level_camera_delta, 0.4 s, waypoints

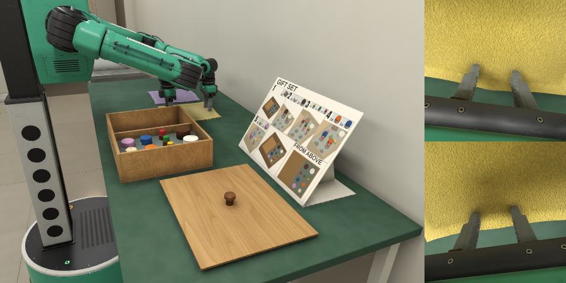R -203 528 1475, 1 100 1, 37 0 -93, 46. L -16 528 1546, -1 100 0, -36 -1 93, 46. Base. Camera 544, 1 42 91, 100 -1 0

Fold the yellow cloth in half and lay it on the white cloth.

R501503499 L500504500 B500500500
